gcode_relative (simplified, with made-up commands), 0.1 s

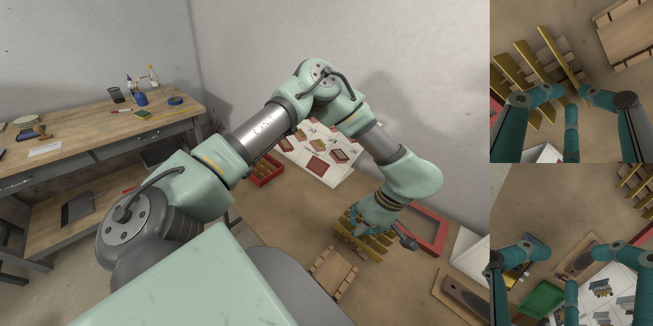R 461 -203 1039, 0 0 -100, 98 17 0, 53, tips 0 -35 136, 30 18 136, -30 17 136. L 490 28 918, 0 0 -100, -100 -1 0, 22, tips 0 19 147, 16 -9 147, -16 -10 146. Base. Head 52 43. Camera 78 64 1411, 45 57 -69, 79 -62 0

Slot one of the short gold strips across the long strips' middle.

T1 G91 G1 X0.0 Y0.0 Z0.0 A0.0 B0.0 C0.0 S53.4
T2 G91 G1 X-0.5 Y-0.3 Z-3.1 A0.0 B0.0 C0.0 S21.9
